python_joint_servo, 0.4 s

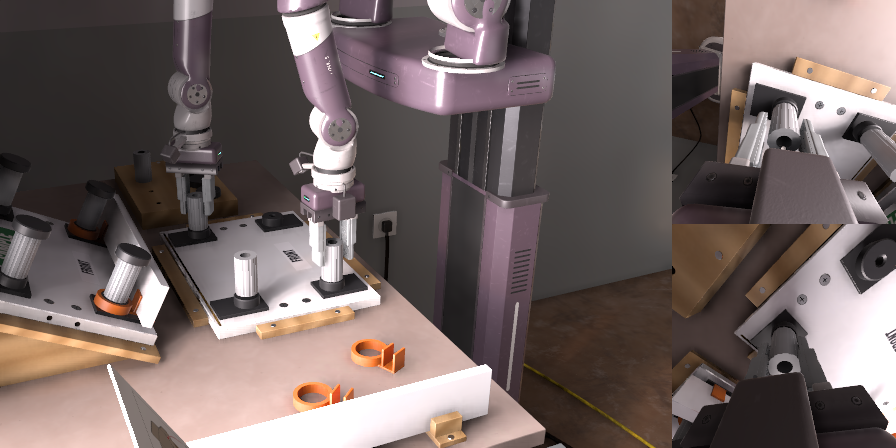R joints -9 59 22 93 2 6 128, 421 -132 82, 0 1 -100, -85 52 0, 35. L joints -8 35 61 99 1 -15 103, 270 159 84, 0 0 -100, 100 10 0, 44. Torso joints 875. Base. Camera 772 1274 671, -38 -83 -40, -91 41 1
right.servo_j([-0.154, 1.029, 0.382, 1.621, 0.044, 0.104, 2.230])
right.gripper.move(0.035)
left.servo_j([-0.145, 0.607, 1.065, 1.723, 0.009, -0.254, 1.805])
left.gripper.move(0.044)
torso.move(0.875)
base.move(0.000, 0.000, 0.000)

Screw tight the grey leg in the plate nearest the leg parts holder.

right.servo_j([-0.152, 1.050, 0.345, 1.633, 0.082, 0.121, 2.511])
right.gripper.move(0.050)
left.servo_j([-0.147, 0.605, 1.069, 1.723, 0.009, -0.262, 2.685])
